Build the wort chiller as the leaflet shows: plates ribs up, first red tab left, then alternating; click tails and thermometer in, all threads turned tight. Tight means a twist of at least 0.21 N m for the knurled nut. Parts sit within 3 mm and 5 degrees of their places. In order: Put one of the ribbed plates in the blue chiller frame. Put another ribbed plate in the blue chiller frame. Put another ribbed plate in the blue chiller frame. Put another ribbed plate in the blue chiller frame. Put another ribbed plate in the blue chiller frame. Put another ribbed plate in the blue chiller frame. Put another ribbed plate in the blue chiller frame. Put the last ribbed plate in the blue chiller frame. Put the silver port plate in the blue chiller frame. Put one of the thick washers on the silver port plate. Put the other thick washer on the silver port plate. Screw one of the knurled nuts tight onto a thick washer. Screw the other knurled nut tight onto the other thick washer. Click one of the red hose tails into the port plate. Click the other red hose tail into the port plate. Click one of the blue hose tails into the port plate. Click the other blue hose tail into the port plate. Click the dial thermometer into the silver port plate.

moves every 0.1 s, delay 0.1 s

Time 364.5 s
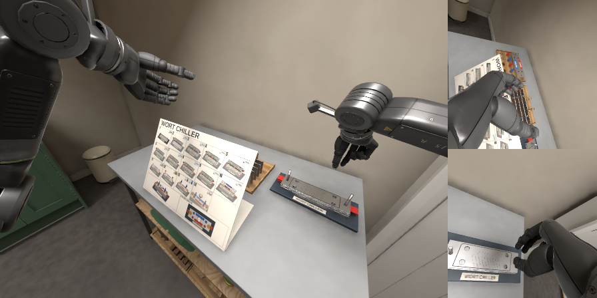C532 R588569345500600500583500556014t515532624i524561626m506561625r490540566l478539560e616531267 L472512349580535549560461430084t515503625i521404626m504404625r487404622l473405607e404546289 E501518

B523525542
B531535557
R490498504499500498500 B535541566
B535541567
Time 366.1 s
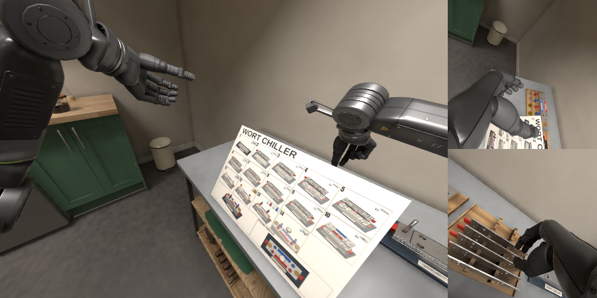C532 R587569346500600500583500556014t515532624i524561626m506561625r490540566l478539560e614531268 L471512349580535549560461430084t515503625i521404626m504404625r487404622l473405607e402546289 E501518

hold
R500499501
R501503507
R502507516
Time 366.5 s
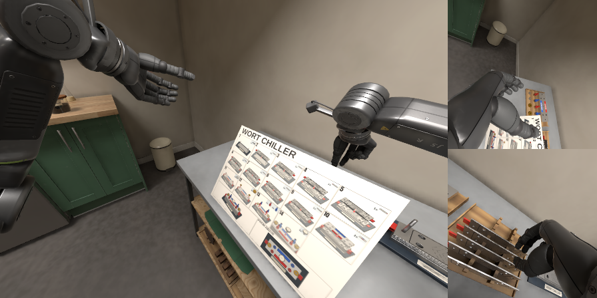C532 R587569346500600500583500555014t515532624i524561626m506561625r490540566l478539560e613531268 L471512349580535549560461430084t515503625i521404626m504404625r487404622l473405607e402546289 E501518

R505512528
R506516538
R508520542
R507523541501499500500
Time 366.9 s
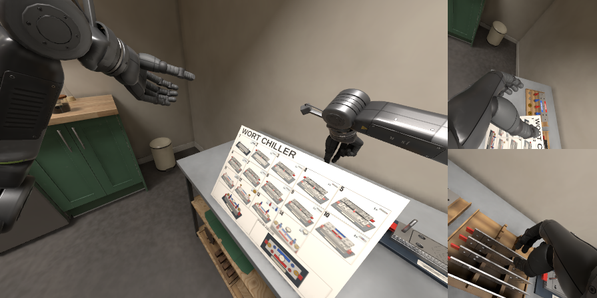C532 R589575358500600499583500555014t515532624i524561626m506561625r490540566l478539560e609533274 L471512349580535549560461430084t515503625i521404626m504404625r487404622l473405607e402546289 E501518

R506529530
R503534518
R501531507
R500524501
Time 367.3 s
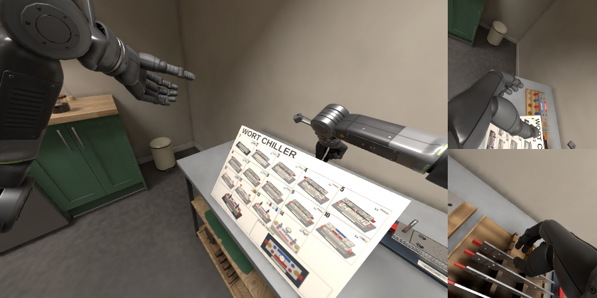C532 R592588369500600499583500556014t515532624i524561626m506561625r490540566l478539560e602538281 L471512349580535549560461430084t515503625i521404626m504404625r487404622l473405607e402546289 E501518

R500513499
hold
hold
hold
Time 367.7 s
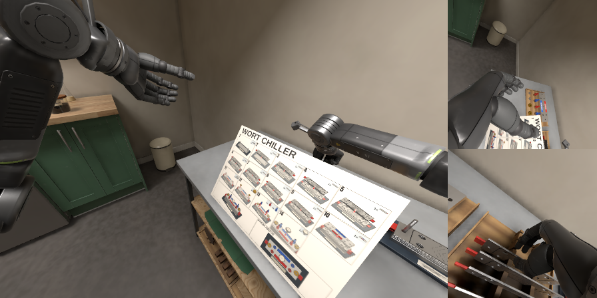C532 R592593370500600500583500556014t515532624i524561626m506561625r490540566l478539560e603542282 L471512349580535549560461430084t515503625i521404626m504404625r487404622l473405607e402546289 E501518

hold
R499505498
R499511498
R500515498
R500512499
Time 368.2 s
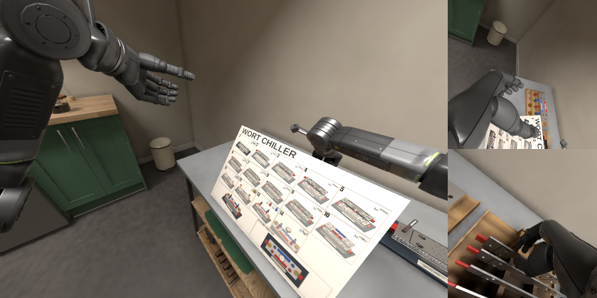C532 R591596369500600500583500556014t515532624i524561626m506561625r490540566l478539560e603543282 L471512349580535549560461430084t515503625i521404626m504404625r487404622l473405607e402546289 E501518

R500507499
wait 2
Rt499498501
hold
Rt500503501i500494500m500496501
Rt500505500m500496500
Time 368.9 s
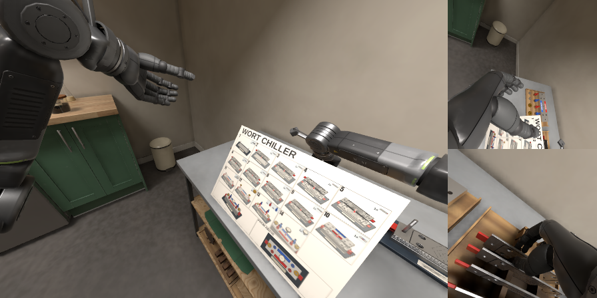C532 R592599370500600500583500556013t515533624i524561626m506561625r490540566l478539560e603544282 L471512349580535549560461430084t515503625i521404626m504404625r487404622l473405607e402546289 E501518

Rt500506500i500494500m500495500
Rt500506500i500494500m500494500
Rt500505500i500495500
Rt500500499i499499499m500495499
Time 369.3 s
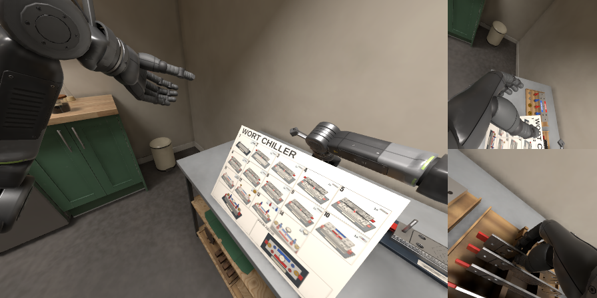C532 R592599369500600500583500556001t515538625i525554627m506555626r490540566l478539560e603544282 L471512349580535549560461430084t515503625i521404626m504404625r487404622l473405607e402546289 E501518

Rt502519492i497490495m500493495r500500499l501500499
Rt504536481i495482491m499485490r500500497l501500497
Rt507546471i494477488m498480487
Rt507544472i494477488r500500497l501500497
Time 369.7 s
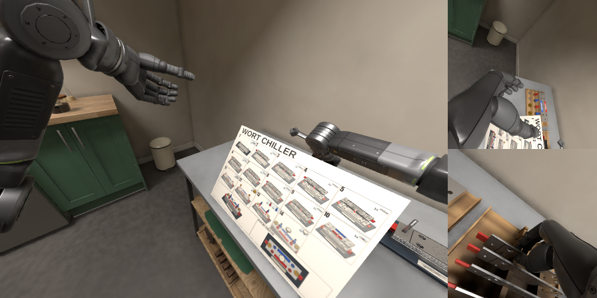C532 R591599369500600500583500556000t515540624i523553625m505553625r490540564l479539558e603544282 L471512349580535549560461430084t515503625i521404626m504404625r487404622l473405607e402546289 E501518

Rr500500497l501500498
Rt507543473i494476488l500500498
Rm498480487r500500497l500500498
hold
Ri494476487r500501497l500501498
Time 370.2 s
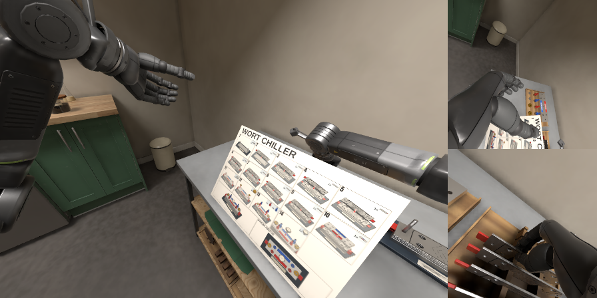C532 R592599369500600500583500556000t515541624i523553626m506554625r490540560l479540554e603544282 L471512349580535549560461430084t515503625i521404626m504404625r487404622l473405607e402546289 E501518

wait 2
Rr500501499l500501498
R499497499
hold
Rr500501499
hold
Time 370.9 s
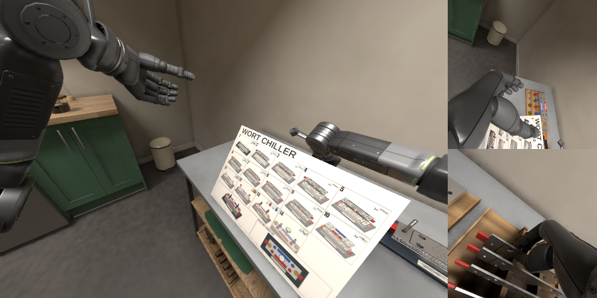C532 R592599369500600500583500556000t515541624i524553626m506554625r490542556l478541551e603544282 L471512349580535549560461430084t515503625i521404626m504404625r487404622l473405607e402546289 E501518

hold
R499486499
R499473499
R498455499
R495447499499499500500
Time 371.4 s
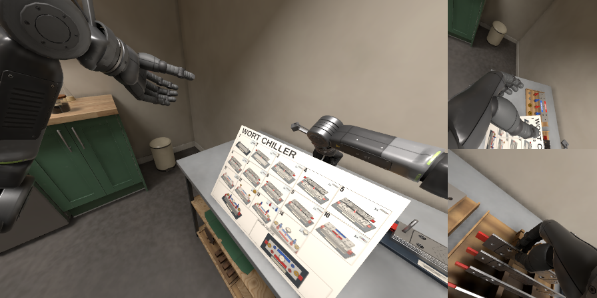C532 R591592370500600501583500556000t515541624i524553626m506554625r490542556l478541551e603542281 L471512349580535549560461430084t515503625i521404626m504404625r487404622l473405607e402546289 E501518

R482444500499497500500
R468448501500494500500
R456455502500492499500
R451458502500491499500
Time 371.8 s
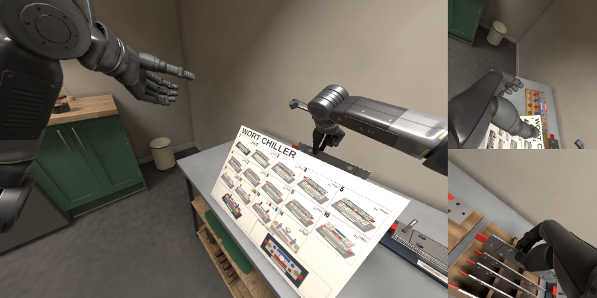C532 R583571370500600500580500561000t515541624i524553626m506554625r490542556l478541551e598533283 L471512349580535549560461430084t515503625i521404626m504404625r487404622l473405607e402546289 E501518

R449460502500491500500
R449460502500491500500
R449460502500491500500
R449460502500490500500
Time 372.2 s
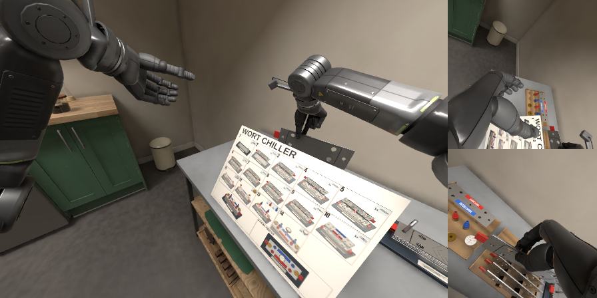C532 R563556371500600500571500570000t515541624i524553626m506554625r490542556l478541551e587526286 L471512349580535549560461430084t515503625i521404626m504404625r487404622l473405607e402546289 E501518

R449460502500490500500
R452462502500491500500
R460469501500493500500
R472477500500495500500
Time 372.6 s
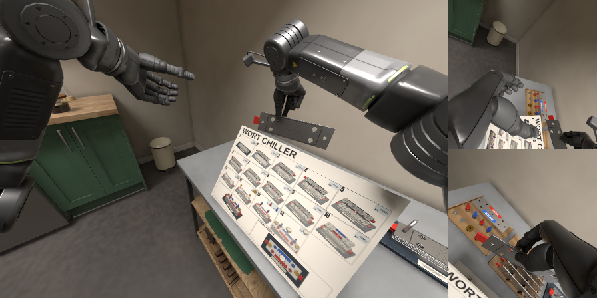C532 R543540373500600500561500579000t515541624i524553626m506554625r490542556l478541551e570518289 L471512349580535549560461430084t515503625i521404626m504404625r487404622l473405607e402546289 E501518

R486488500500497500500
R496494499
hold
hold
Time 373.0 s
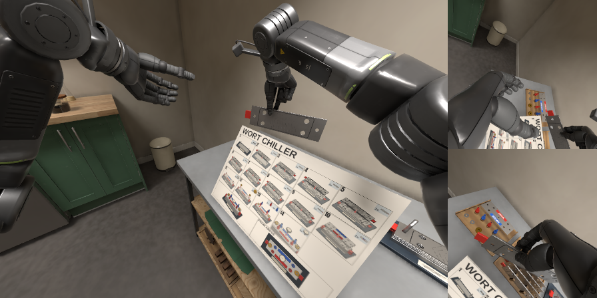C532 R537536373500600499559501581000t515541624i524553626m506554625r490542556l478541551e561516289 L471512349580535549560461430084t515503625i521404626m504404625r487404622l473405607e403546289 E501518

hold
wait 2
R502499499
hold
hold
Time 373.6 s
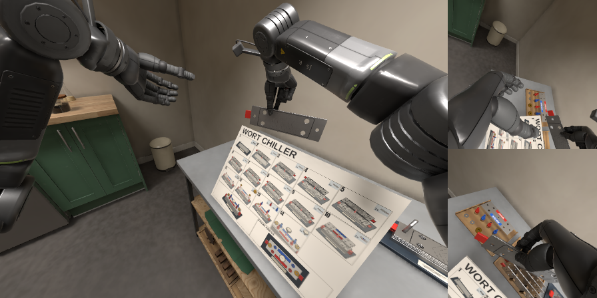C532 R537536373500600500559500581000t515541624i524553626m506554625r490542556l478541551e561516289 L471512349580535549560461430084t515503625i521404626m504404625r487404622l473405607e403546289 E501518

R501499498
hold
hold
B497498495
B489490481
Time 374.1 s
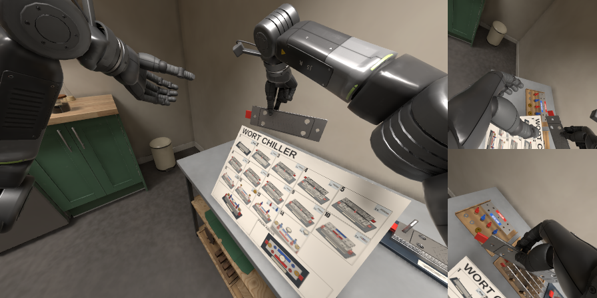C532 R538536373500600500559500581000t515541624i524553626m506554625r490542556l478541551e561516289 L471512349580535549560461430084t515503625i521404626m504404625r487404622l473405607e402546289 E501518

B478481462
B468474447
B464471441
B467473446
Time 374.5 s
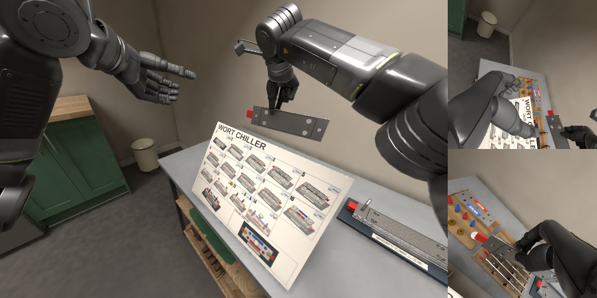C532 R539536372500600499559500581000t515541624i524553626m506554625r490542556l478541551e559516291 L472512348580535549560461430084t515503625i521404626m504404625r487404622l473405607e400545288 E501518

B475479459
B486489478
B492493486
B489486476
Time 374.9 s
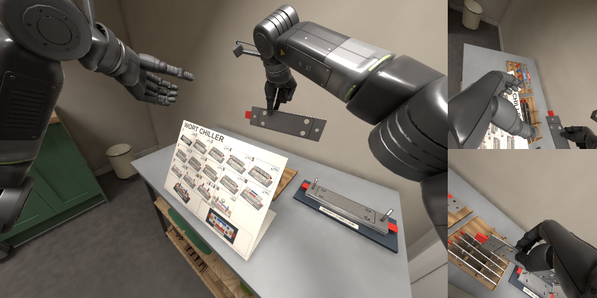C531 R537536374499600500559501581000t515541624i524553626m506554625r490542556l478541551e559517291 L471512350580535549560462430084t515503625i521404626m504404625r487404622l473405607e401546290 E501518

Rt507542473i494477488r499501499 B480475457
B472467444
B470464441
B474468450
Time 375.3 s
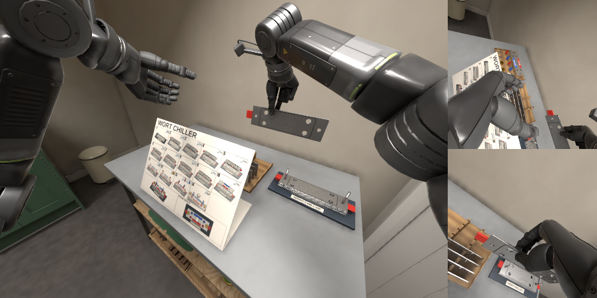C532 R539536372500600499559500581000t515541624i524553626m506554625r490543556l478541551e559516290 L473512348580535549560461430084t515503625i521404626m504404625r487404622l473405607e400545287 E501518

B483479467
B492490484
B494490484
B490480470
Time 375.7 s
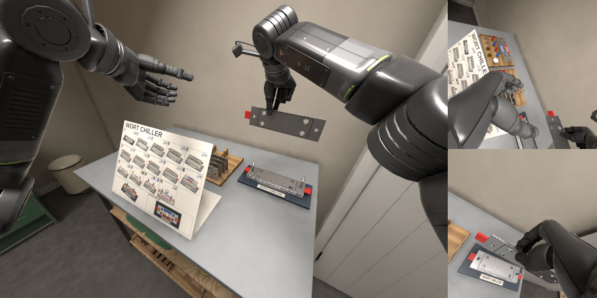C531 R536537374500600500558500581000t515541624i524553626m506554625r490543556l478541551e559517290 L470512350580535549560461430084t515503625i521404626m504404625r487404622l473405607e401546289 E501518

B483467451
B479460442
B479460443
B483467454
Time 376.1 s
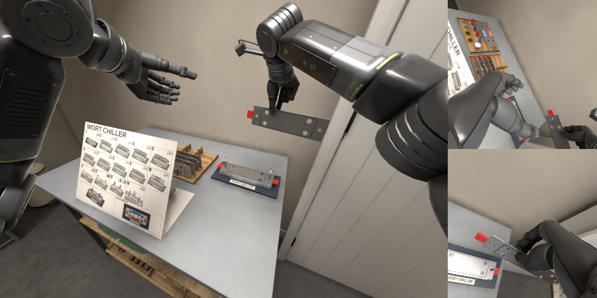C532 R539536373500600500559501581000t515541624i524553626m506554625r490543556l478541551e558516290 L473511348580535549560462430084t515503625i521404626m504404625r487404622l473405607e399545288 E501518

B490481473
hold
hold
hold
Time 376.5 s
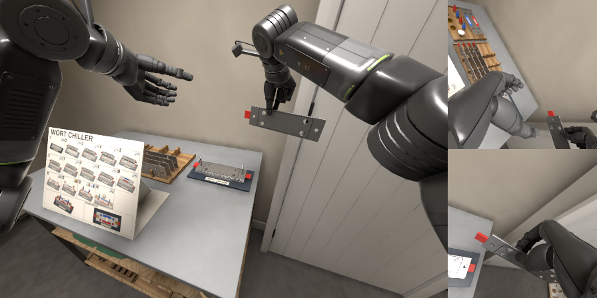C531 R536537373500600500558501581000t515541624i524553626m506554625r490543556l478541551e559516289 L470512350580535549560461430084t515503625i521404626m504404625r487404622l473405607e401546289 E501518

hold
hold
hold
hold
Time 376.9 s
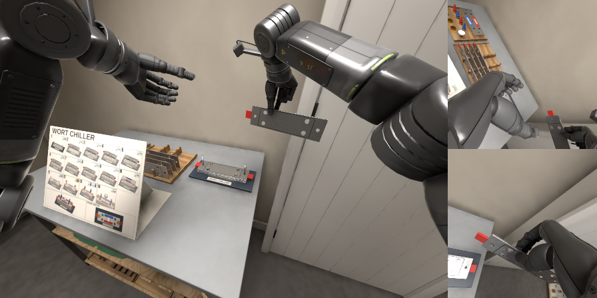C532 R538536373500600500559500581000t515541624i524553626m506554625r490543556l478541551e561516289 L471512349580535549560461430084t515503625i521404626m504404625r487404622l473405607e402546289 E501518

hold
R493500497504504506500 L503506501
R486501494508508514500 L508515503
R476503490514514525500 L515528507500499501500
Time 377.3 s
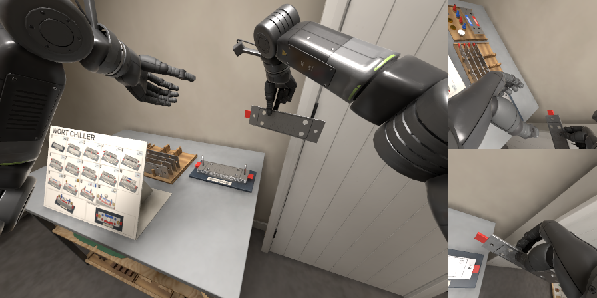C532 R536537373495600503561501579000t515541624i524553626m506554625r490543556l478541551e563516289 L472514350580535549560461430084t515503625i521404626m504404625r487404622l473405607e403546289 E501518

R467505488518519533500 L518537511
R460508487521522538500 L521545514501499501500
R456509487522523540500 L521548514e505528503
R455509486522523540500 L521547513501499501500e506526502
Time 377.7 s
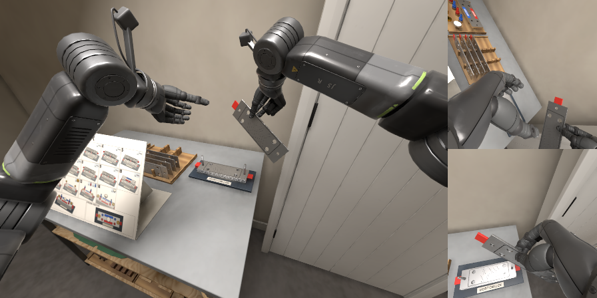C532 R520539370457584534577514563000t515541624i524553626m506554625r490543556l478541551e576520288 L479529355579536550561463431084t515503625i521404626m504404625r487404622l473405607e404555290 E501518

R457509487520522538500 L519543512e508523502
R465507489516517531500 L515533509500499500500
R476506492511512522500 L510523506500499500500
R488501496506507512500 L505510503
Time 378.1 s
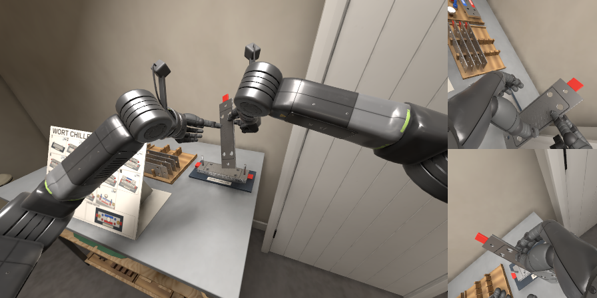C532 R504541367440545565580537548000t515541624i524553626m506554625r490543556l478541551e581527290 L486546360578536551562463431084t515503625i521404626m504404625r487404622l473405607e407565291 E501518

L503504500
R501498499500500501500t507542474i494478488m498479486
hold
hold
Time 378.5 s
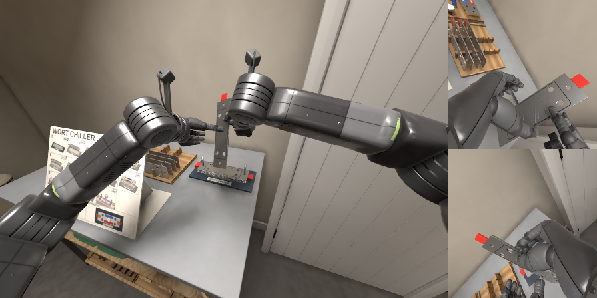C532 R502542367439539569579541546000t515541624i524553626m506554625r490543556l478541551e580529291 L487548360578536552563463431084t515503625i521404626m504404625r487404622l473405607e408567291 E501518

R500499499i494479489
hold
L501498499
Ri494478489
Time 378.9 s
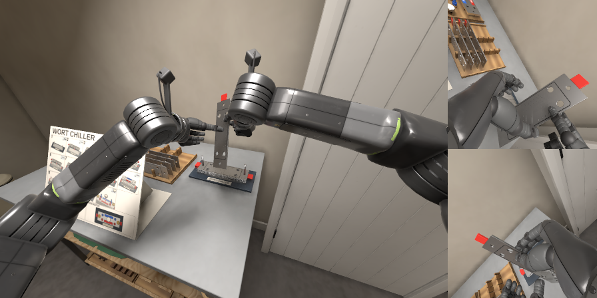C532 R502542367439539569579541546000t515541624i523553626m506554625r490543556l478541551e580529291 L487548360578536552563463431084t515503625i521404626m504404625r487404622l473405607e407567291 E501518

hold
hold
Ri493479489 L506502502500498499500
L512505504500497498500
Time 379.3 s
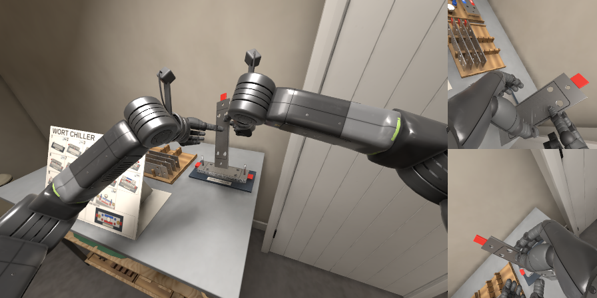C532 R502542367439539569579541546000t515541624i525552626m506554625r490543556l478541551e580529291 L487548361578536552563463431084t515503625i521404626m504404625r487404622l473405607e408567291 E501518

L517508507500497497500
L517507508501497498500
L514506507
L511503505
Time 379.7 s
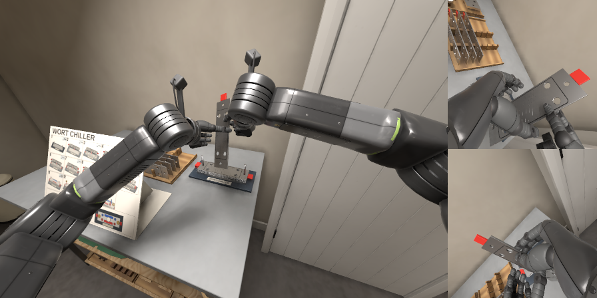C532 R502542367439539569579541546000t515541624i524553626m506554625r490543556l478541551e580529291 L493551364576534555565462434084t515503625i521404626m504404625r487404622l473405607e413568293 E501518

L506501503
hold
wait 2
Lt500495500i500504500m500506500r500505500l500505502
Lt500490500i500510500m500511500r500510500
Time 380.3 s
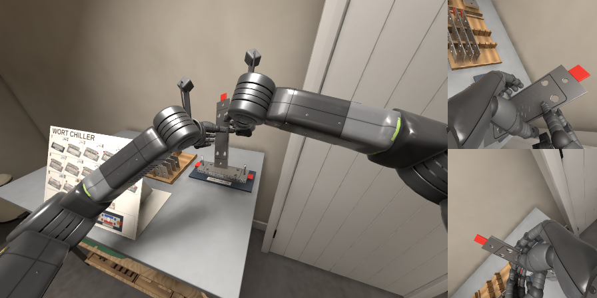C532 R502542366439539569579541546000t515541624i524553626m506554625r490543556l478541551e580529291 L495552365576534555565462434084t515503625i521404626m504404625r487404622l473405607e416569294 E501518

Lt500489500i500510500m500512500r500511500l500505502
Lt500492500i500503500m500505500r500504500l500505501
Lt500501500i500499500m499500500r500504500l500505500
Lt500493500i500502500m500501500r500500499
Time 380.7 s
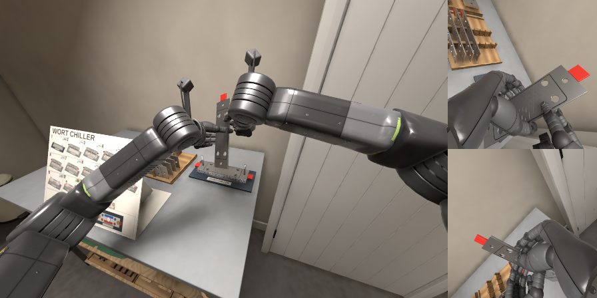C532 R502542366439539569579541546000t515541624i524553626m506554625r490543556l478541551e580529291 L495552365576534555565462434067t515495625i521412626m504413625r487413622l473412609e416569294 E501518

Lt500486500i500507500m500504500r500501500
Lt500481499i500509500m500505499r500502500
Lm500506499
Lt501482499i500510500m500507500l500501500
Lt501482499m500507500
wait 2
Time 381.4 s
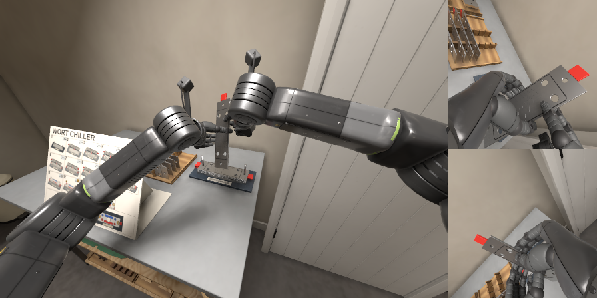C532 R502542367439539569579541546000t515541624i524553626m506554625r490543556l478541551e580529291 L495552365576534555565462434065t515493625i521413626m504413626r487413622l473416609e416569294 E501518

Rt503523490i497489495m499489494
Rt500499500i500499500m500499500
Ri500501500m500501500
Rt500499500i500502500m500501500
Rt500500499i500502499m500502499
Rt500498499i500503499m500502499
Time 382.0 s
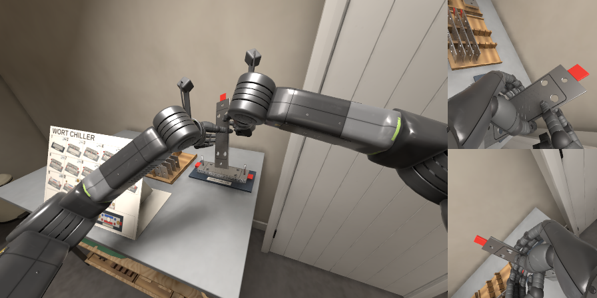C532 R502542367439539569579541546002t514538625i525555626m506556625r490543556l478541551e580529291 L495552365576534555565462434065t515493625i521413626m504413626r487413622l473416609e416569294 E501518

Rt500493500i499507500m500508500r500499504l500500502
Rm500507500l500499503
Rt501496500i499504500m500503500r500498507l501498506
Rm500499500
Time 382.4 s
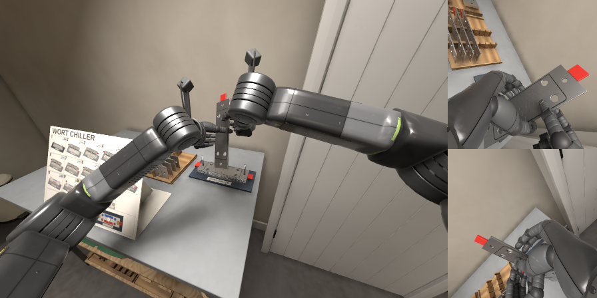C532 R502542366439539569579542546015t514532624i524561626m506563625r490542559l478541553e580529291 L495552365576534555565462434065t515493625i521413626m504413626r487413622l473416609e416569294 E501518

R502498496r500500503l500500503
R506495492r500500502l500500502
R511492487r500500502
R514490484
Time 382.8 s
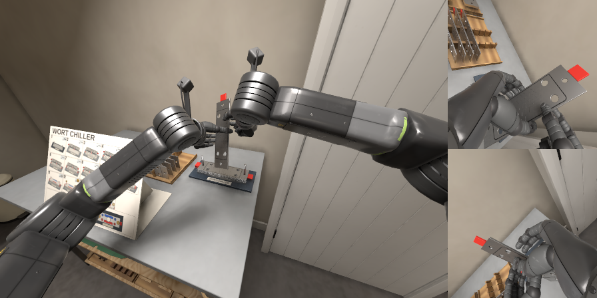C532 R503541365439539569579541546015t515532624i524562625m506562625r490541564l478540558e581529290 L495552365576534555565462434065t515493625i521413626m504413626r487413622l473416609e416569294 E501518

R517493484499500498500r500500502l501500501 L500500500500502502500
R520499488496499495500 L500503503500507507500
R528507491492497491500 L501507508501514515500e493490499
R541513490489495486500 L502512513502521522500
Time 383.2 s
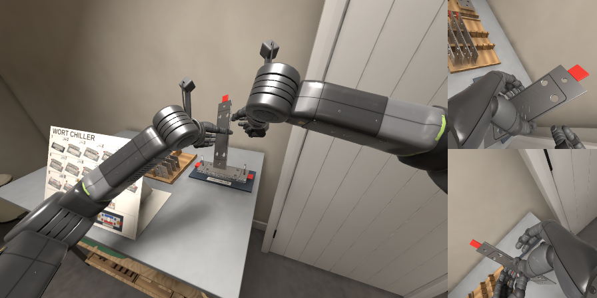C532 R510540360440544567580540545015t515532624i524562625m506562625r490541566l479539559e587528287 L495553366577538551563466430065t515493625i521413626m504413626r487413622l473416609e415569294 E501518

R551517487486494483500 L502515516503526528500
R555518486485494481500 L503517516503529530500
R555518486484494481500 L504517516503530531500t500481499m501507499
R555519486484494480500 L505518516503530531500
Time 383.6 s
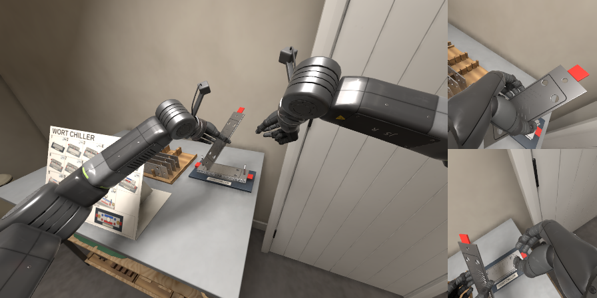C532 R531548354449568552584529545015t515532624i524562625m506562625r490541566l479539559e598528281 L496561372571566525542489410065t515493625i521413626m504413626r487413622l473416609e414563295 E501518

R555520486484494480500 L505518516503530531500
R555520486484494480500 L506519516503530532500
R554520486483494480500 L506519515503530532500
R554520486483494480500 L507519514503530532500
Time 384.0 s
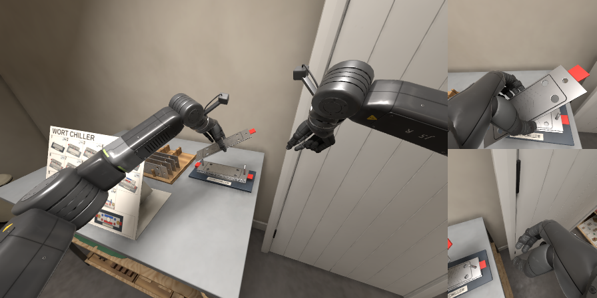C532 R554557348467589531586516548015t515532624i524562625m506562625r490541566l479539559e607530274 L497570378542591503502502400065t515493625i521413626m504413625r487413622l473416609e424556298 E501518

R553520486484494481500 L505522512503526527500
R552520486485494481500 L504528509503521521500
R544517488487495483500e509503491 L501531505502513513500
R532512491490496487500e505500494 L500528501502506507500
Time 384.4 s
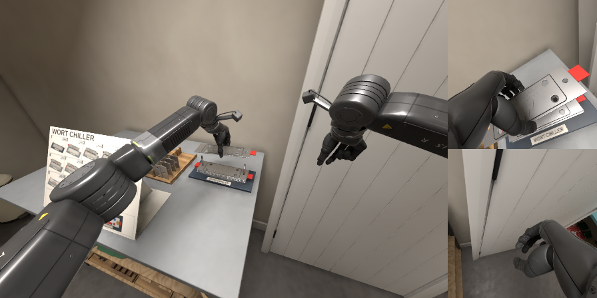C532 R576566342490599508585504553015t515532624i524562625m506562625r490541566l479539559e613532269 L498581383508600497468500405065t515493625i521413626m504413625r487413622l473416609e439551300 E501518

R518506494494498492500 L499518499501501502500
R507502497 L498507499
hold
R500499499
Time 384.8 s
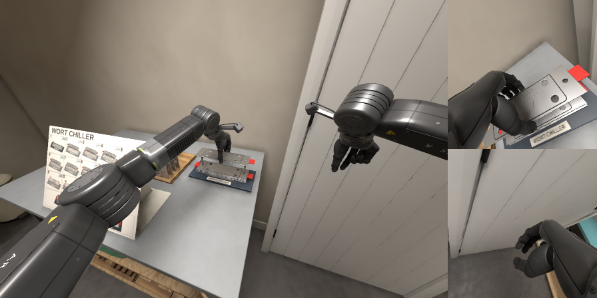C532 R584569340500600500583500555015t515532624i524562625m506562625r490541566l479539559e615532267 L498588383505600498466500406065t515493625i521413626m504413625r487413622l473416609e440555300 E501518

hold
L499499498
L500504498
L499508499
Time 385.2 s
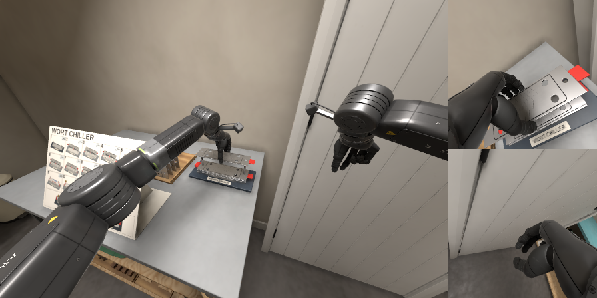C532 R584569340500600500583500555015t515532624i524562625m506562625r490541566l479539559e615532267 L498588383505600498466500406065t515493625i521413626m504413625r487413622l473416609e440555300 E501518

L499508499e501502500
L499505499
L499503499
L499504498
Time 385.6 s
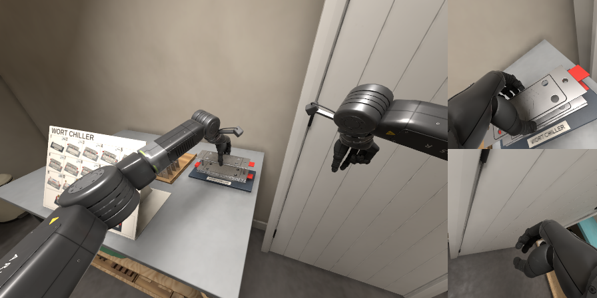C532 R584569340500600500583500555015t515532624i524562625m506562625r490541566l479539559e615532267 L498591383505600498466500406065t515493625i521413626m504413625r487413622l473416609e439556300 E501518

hold
hold
hold
hold
